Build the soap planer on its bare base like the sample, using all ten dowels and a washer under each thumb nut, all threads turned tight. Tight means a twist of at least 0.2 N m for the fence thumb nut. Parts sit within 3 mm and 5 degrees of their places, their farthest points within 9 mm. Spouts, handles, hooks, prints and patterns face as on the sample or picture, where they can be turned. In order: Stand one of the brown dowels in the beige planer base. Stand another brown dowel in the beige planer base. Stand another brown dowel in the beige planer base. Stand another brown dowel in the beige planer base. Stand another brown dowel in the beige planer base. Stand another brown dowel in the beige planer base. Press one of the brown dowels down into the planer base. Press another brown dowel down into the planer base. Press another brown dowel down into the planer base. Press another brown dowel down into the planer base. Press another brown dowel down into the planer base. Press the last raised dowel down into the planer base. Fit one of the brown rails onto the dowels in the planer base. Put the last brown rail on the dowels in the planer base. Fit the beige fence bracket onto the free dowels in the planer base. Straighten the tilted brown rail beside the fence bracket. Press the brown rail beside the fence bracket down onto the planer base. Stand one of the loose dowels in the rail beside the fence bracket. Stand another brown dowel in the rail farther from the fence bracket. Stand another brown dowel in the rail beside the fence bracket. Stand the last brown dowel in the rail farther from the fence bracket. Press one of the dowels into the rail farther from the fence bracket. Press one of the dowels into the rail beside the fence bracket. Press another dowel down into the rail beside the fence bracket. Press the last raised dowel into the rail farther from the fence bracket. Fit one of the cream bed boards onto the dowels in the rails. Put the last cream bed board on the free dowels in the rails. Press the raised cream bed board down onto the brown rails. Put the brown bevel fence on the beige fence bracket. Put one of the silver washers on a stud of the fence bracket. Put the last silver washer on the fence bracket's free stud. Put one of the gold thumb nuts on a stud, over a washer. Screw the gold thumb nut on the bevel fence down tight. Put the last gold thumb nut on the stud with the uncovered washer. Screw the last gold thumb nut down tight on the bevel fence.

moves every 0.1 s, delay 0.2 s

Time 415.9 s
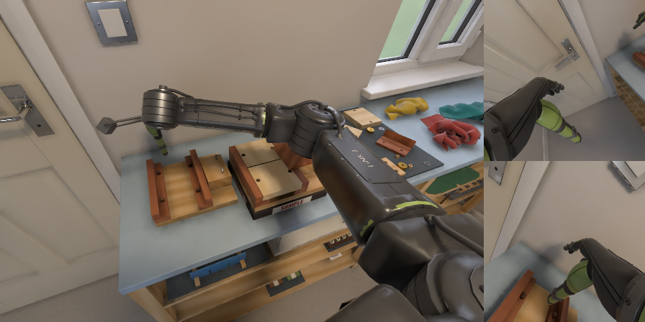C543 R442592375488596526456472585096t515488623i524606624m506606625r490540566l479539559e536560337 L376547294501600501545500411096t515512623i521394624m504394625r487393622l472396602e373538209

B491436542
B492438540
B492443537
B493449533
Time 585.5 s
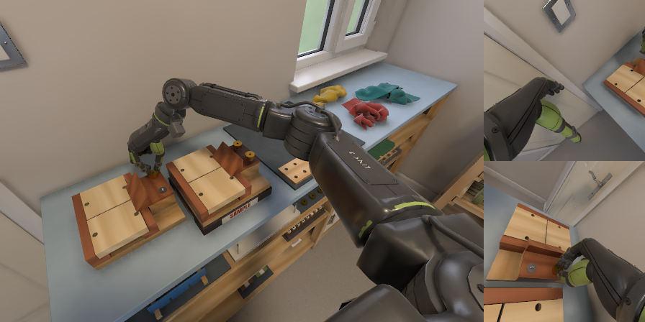C543 R440605354495600498406494466006t515536625i523558625m507558626r491540566l479539559e532563335 L376550294501600500546500411096t515512623i521394624m504394625r487393622l472396602e372540208

R503506499501525499500
R503506500500536499500m499500500
R503506499500538500500
R502506499500538500500e512485503
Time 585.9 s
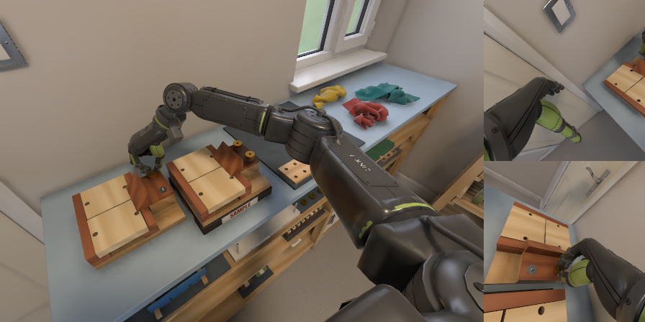C543 R440605354495600500400495493007t514536625i523558626m507558625r491540566l479539559e538563337 L376549294501600501545500411096t515512623i521394624m504394625r487393622l472396602e372540208

R502506499499537500500m500499500
R502506499499537500500
R502506498500541499500t502499500
R502506498500545499500
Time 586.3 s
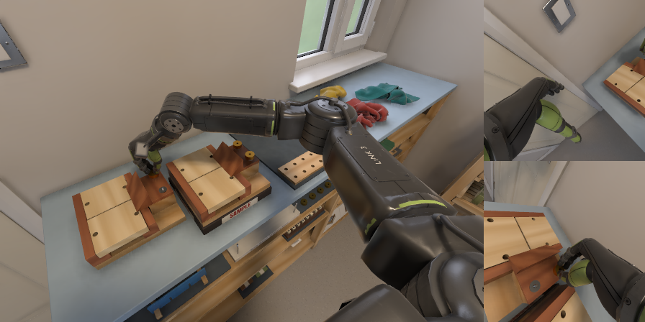C543 R440606354495600502411495546007t514536624i523558626m506558625r491540566l479539559e541558338 L376550294501600500545500411096t515512623i521394624m504394625r487393622l472396602e372540208

R501506498500550500500
R501506498500555500500m500499501e455499490
R501505499500558500500t502500500e445501484
R500505499501559499500e441503477
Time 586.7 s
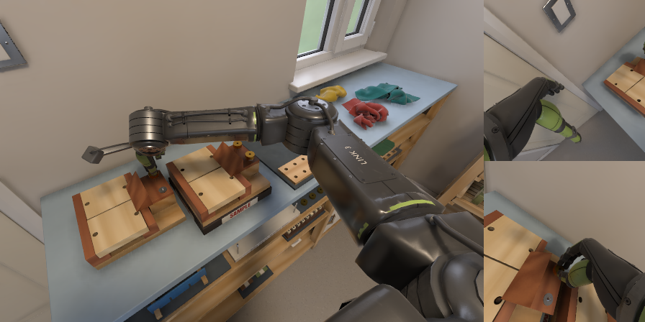C543 R440605354499600504464495593007t514536624i523558626m506558625r491540566l479539559e527556335 L376549294501600501546500411096t515512623i521394624m504394625r487393622l472396602e372540208

R500505499501556500500e443505473
R501506498501551500500t503501500e449500471
R501504498500543500500t504501500e456498470
R501499498500525500500t505501500e474497481
